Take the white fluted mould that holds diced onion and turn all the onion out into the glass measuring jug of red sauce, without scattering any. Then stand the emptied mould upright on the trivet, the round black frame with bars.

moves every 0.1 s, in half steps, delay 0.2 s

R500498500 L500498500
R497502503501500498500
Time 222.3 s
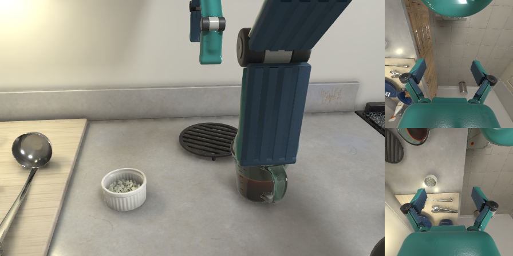C528 R502529366500600500512500401096e564499345 L507518270500600500512500401096e550498226

R493508505504498495500
R484518510506496492500
R473530514510492488500
R465542518513488480500
R461550520519486477500
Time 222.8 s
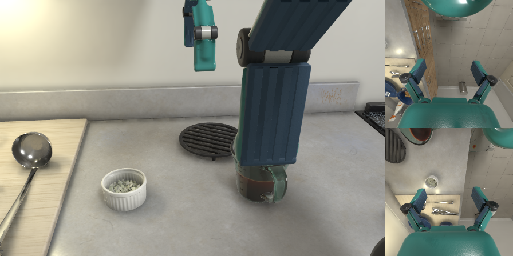C528 R499532368504600504514503401096e562499346 L507518270500600500512500401096e550498226

R461554517520484475500
R462554513520482475500
R463554511519482477500
R463552514519480477500
R463550514517480475500
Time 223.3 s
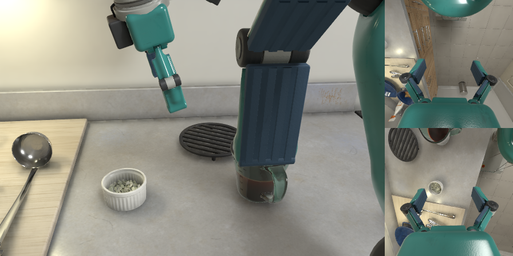C528 R488547372525594522531514406096e546501347 L507518270500600500512500401096e550498226

R463548514516478477500
R463550514515478478500
R463550514515476478500
R464552512515476478500
R464554510515476478500
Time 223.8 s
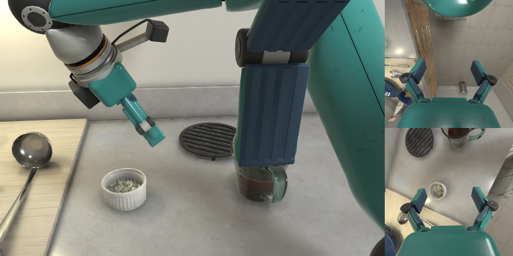C528 R478561376539582542552518417096e529507346 L507518270500600500512500401096e550498226

R464556510515474478500
R464556510512474479500
R465558508512474479500
R465562508512472479500
R467566507509472479500
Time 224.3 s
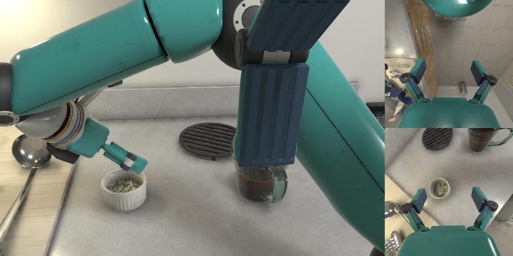C528 R468577379542566562574514434096e513515344 L507518270500600500512500401096e550498226

R468568505508474481500
R473562504508476483500
R478552502506480487500
R483538502503484490500
R490524502502490494500
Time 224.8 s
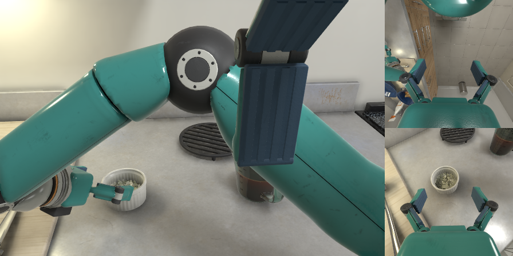C528 R459595380537553576589503455096e500527342 L507518270500600500512500401096e550498226

R497510500503494497500
hold
hold
R500498500
hold
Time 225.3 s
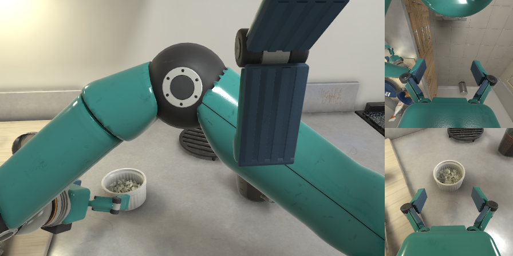C528 R457600381534550580592500461096e497531342 L507518270500600500512500401096e550498226

R503500505
R506504512
R511512524
R517522539499502502500
R520526549
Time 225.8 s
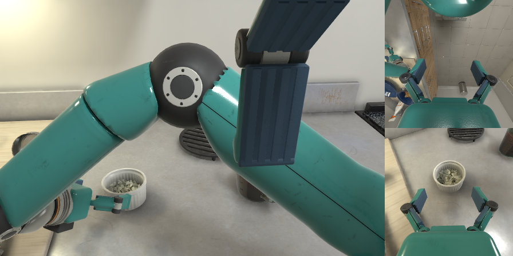C528 R457601382534550580592500461096e497532342 L507518270500600500512500401096e550498226

R521528547
R519524541
R515518532
R513512526
R511510522
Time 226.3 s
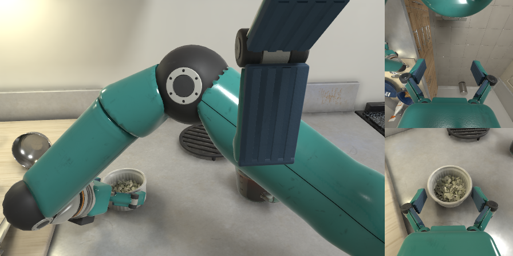C528 R462609394534550579592500460096e498534349 L507518270500600500512500401096e550498226

R507508516
R505504509
R503500505
hold
hold
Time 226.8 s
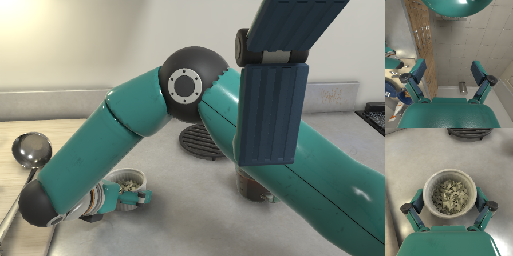C528 R464612399534550579592500460096e499535352 L507518270500600500512500401096e550498226

R500498500500500500460
R500498500500500500460
R502498501500500500460
R502498501500500500460
R501498498500500500460
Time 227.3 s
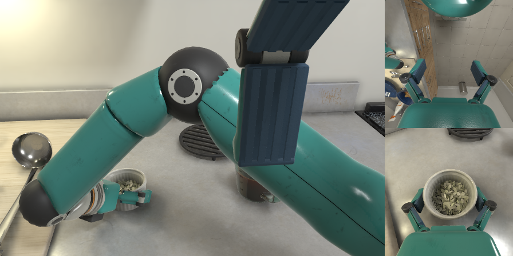C528 R464612399534550579592500460094e499535352 L507518270500600500512500401096e550498226

R501498498500500500490
R500498500500500500490
R502498501500500500490
hold
hold
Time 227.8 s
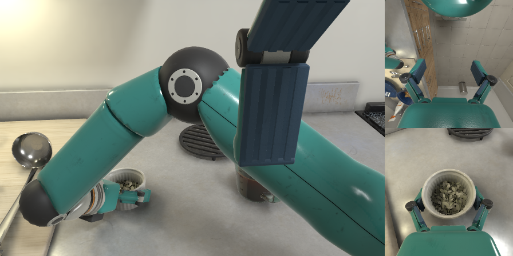C528 R464612399534550579592500460087e499535352 L507518270500600500512500401096e550498226

hold
hold
hold
hold
R502496501
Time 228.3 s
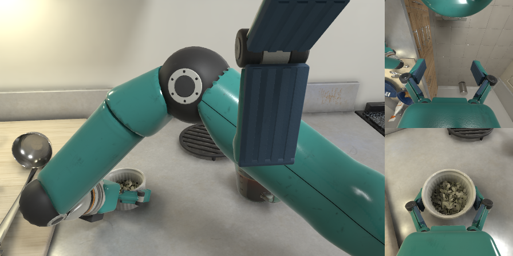C528 R464612399534550579592500460087e499535352 L507518270500600500512500401096e550498226

hold
hold
hold
R503486500
R503476500
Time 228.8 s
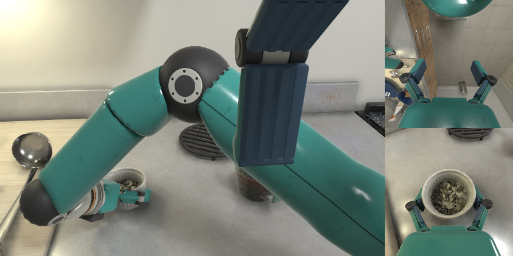C528 R464612399534550579592500460087e499535352 L507518270500600500512500401096e550498226

R506458499
R511440499500502500500
R524420499500508500500
R538412497500516500500
R554412497500524500500
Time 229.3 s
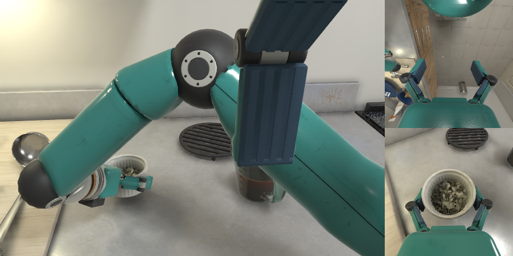C528 R466604399535550579592500460087e503530352 L507518270500600500512500401096e550498226

R567418497500532500500
R578430498499534502500
R584442498496534505500
R577456497493530512500
R568468495488524521500
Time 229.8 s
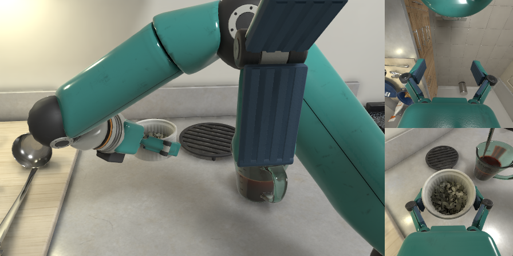C528 R483581399553552567578501438087e515518352 L507518270500600500512500401096e550498226

R561478498486520524500
R558482498484520526500
R559484496483520527500
R561486498483516525500
R561490498485514519500
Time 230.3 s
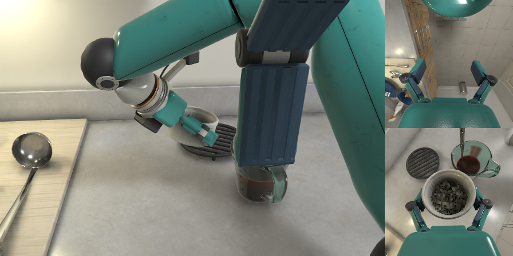C528 R501574398553570548562507422087e533507353 L507518270500600500512500401096e550498226

R557492497490512512500
R541494497495508506500
R525496497497504503500
R513496500
hold
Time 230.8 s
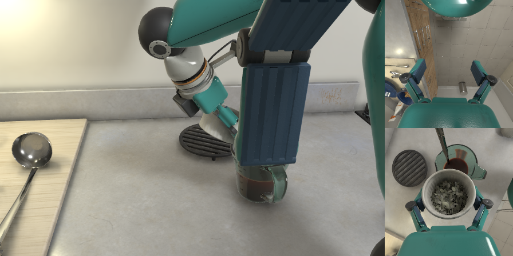C528 R515573397546581535552507415087e550501350 L507518270500600500512500401096e550498226

R500496500
hold
hold
hold
R500496500496500505500
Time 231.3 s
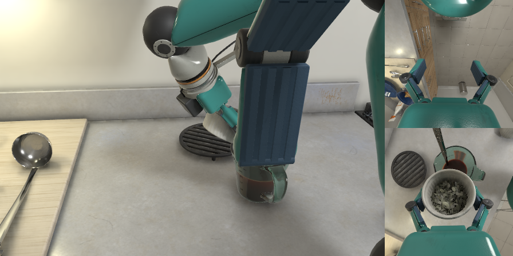C528 R516573397546582535552507415087e551501350 L507518270500600500512500401096e550498226

R502496501494500511500
R503498503492502519500
R504500501489502527500
R504498501487504533500
R505500504485504534500
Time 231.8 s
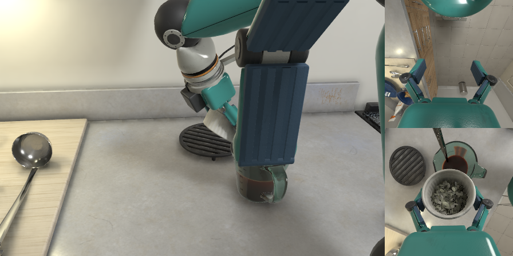C528 R516573397538588530551508414087e554500349 L507518270500600500512500401096e550498226

R506502502485502534500
R506502502485502534500
R507500503488504534500
R507500503488504534500
R507498503487504533500
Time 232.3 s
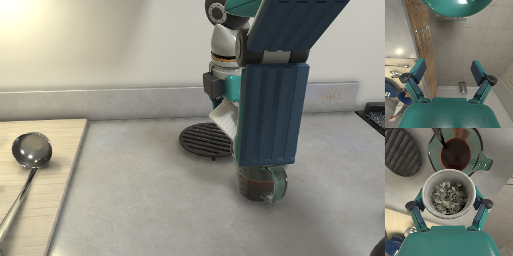C528 R518574398508598516545511411087e563498342 L507518270500600500512500401096e550498226

R506498505487504533500
R506498505488504534500
R507498503488502534500
R507498503488502534500
R507498503487504536500
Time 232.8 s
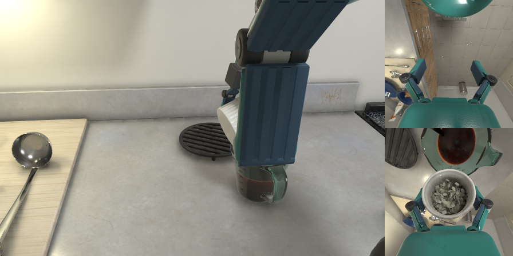C528 R519575399476597505537514408087e565496336 L507518270500600500512500401096e550498226

R509496505487504536500
R509496505490502535500
R510494503490502535500
R510492503490502535500
R509492505488502534500
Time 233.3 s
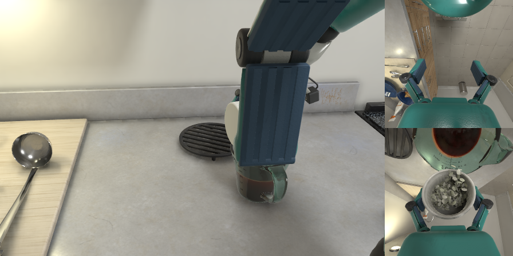C528 R522575401445584496530515406087e560496337 L507518270500600500512500401096e550498226

R509492505488500534500
R512492504490500535500
R510494503490500535500
R510496503488500534500
R512496502488500534500
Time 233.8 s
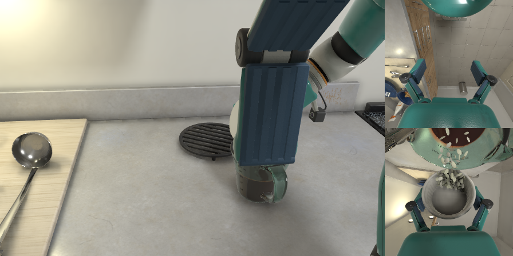C528 R525573402421560489524514404087e559499347 L507518270500600500512500401096e550498226

R510496503492500529500
R507496503492500522500
R504496501495500516500
R503498500498500509500
R501498498499500504500
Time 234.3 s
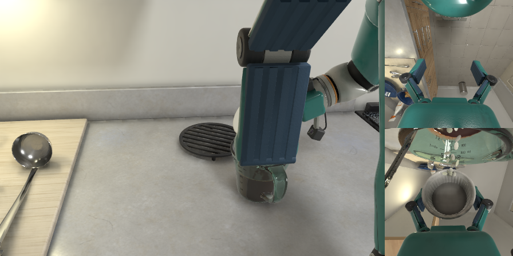C528 R527573403409538485521512403087e563505359 L507518270500600500512500401096e550498226

hold
hold
hold
hold
hold
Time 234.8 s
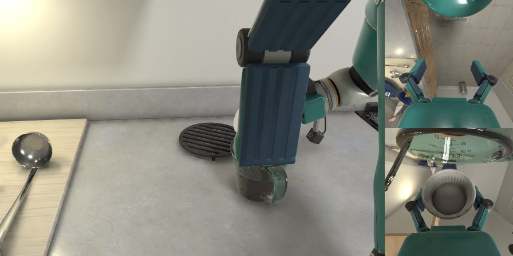C528 R527573403407533485520512403087e563506361 L507518270500600500512500401096e550498226

hold
hold
R498496499501500496500
R497496497503500490500
R493496497506500479500
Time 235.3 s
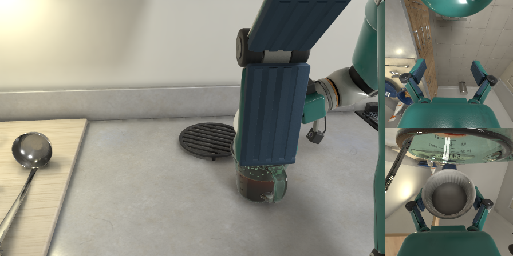C528 R527573403407534485520512403087e563506361 L507518270500600500512500401096e550498226

R491498495508500471500
R490496497512500466500
R490496497512500466500
R491496495510500465500
R491498495510500465500
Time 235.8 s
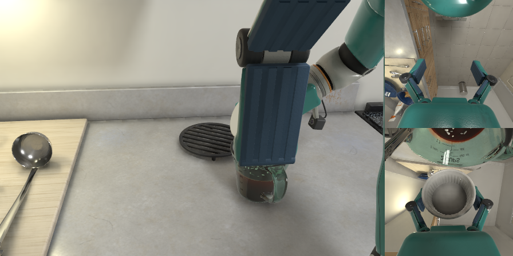C528 R525573402418556488523514404087e560501351 L507518270500600500512500401096e550498226

R491498495510500465500
R491498495512498466500
R493496497512498466500
R493494497512498466500
R491492495512498466500
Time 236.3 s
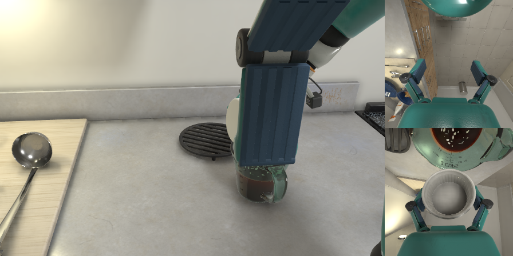C528 R522573400441581494529515405087e559497339 L507518270500600500512500401096e550498226

R491492495512498466500
R492492501512496466500
R492492507512496466500
R493492512512496466500
R493492518513496467500
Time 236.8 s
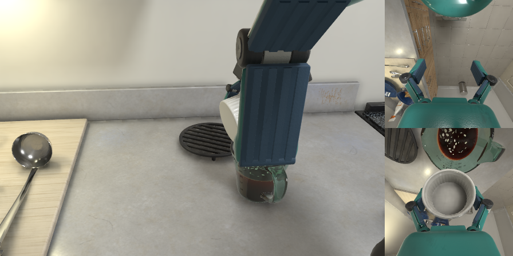C528 R519572400471596503537514408087e564496335 L507518270500600500512500401096e550498226

R493494528513498467500
R494496536513498467500
R498498544515496466500
R498498550515494466500
R498500557515496468500
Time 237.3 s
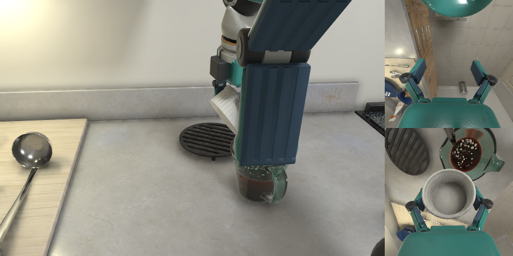C528 R518571406499599514543513411087e562498343 L507518270500600500512500401096e550498226

R497504562515496468500
R498510563516494467500
R496514563516494467500
R496518563516496467500
R496524563516496467500
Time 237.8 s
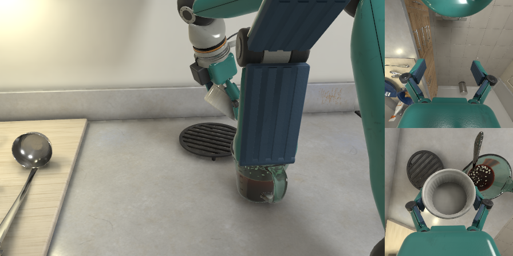C528 R517573424532590530552510415087e549504355 L507518270500600500512500401096e550498226

R497530564516494467500
R498534563516494467500
R497538564516496467500
R496544566516496467500
R496556566515496468500
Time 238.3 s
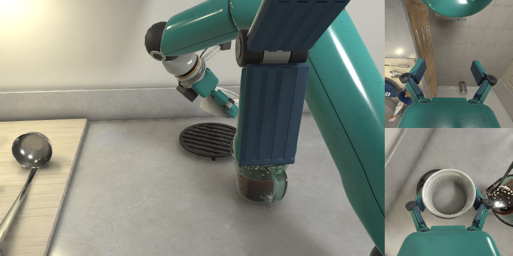C528 R515582441556571543557505418087e534517368 L507518270500600500512500401096e550498226

R496566563513496472500
R498566547509498482500
R499560530503498493500
R502546514501498498500
R503536503
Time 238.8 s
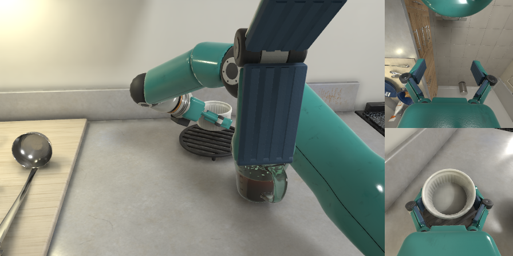C528 R514597456569551551559500419087e521539379 L507518270500600500512500401096e550498226

R501526498
R501516498
R501508498
R503504500
hold
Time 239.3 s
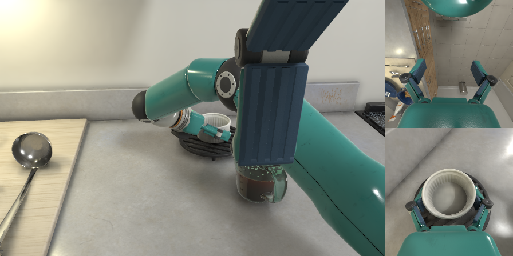C528 R514607458569550552560500420087e519545382 L507518270500600500512500401096e550498226

R500500500
hold
hold
R500500500498500499510
hold
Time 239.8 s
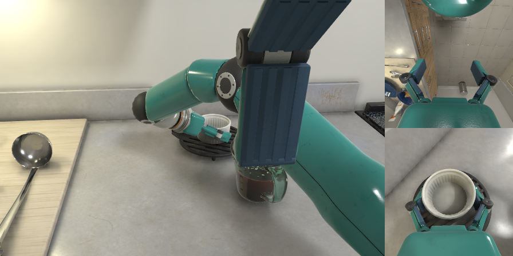C528 R514607458569550552560500420087e519546382 L507518270500600500512500401096e550498226

hold
hold
hold
hold
R498496499
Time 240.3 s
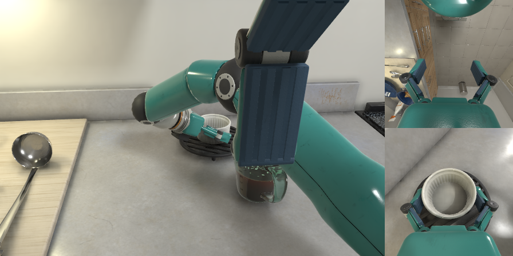C528 R514608458569550551560499420096e519546382 L507518270500600500512500401096e550498226

R494492495
R486486489
R477476481
R469466475
R463456470
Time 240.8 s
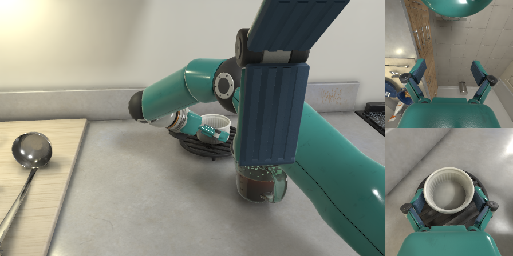C528 R512606456569550551560499420096e518546381 L507518270500600500512500401096e550498226

R460446470
R461438472
R466434472
R470434476
R480444484
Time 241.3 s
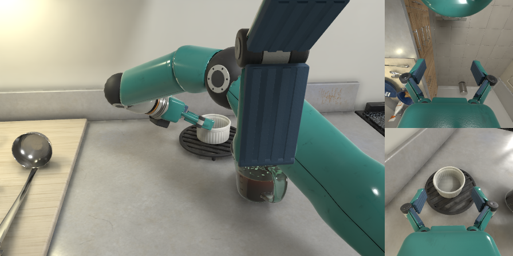C528 R501592449569550552560499420096e514541376 L507518270500600500512500401096e550498226

R488460490
R494478495
R498490499
hold
hold
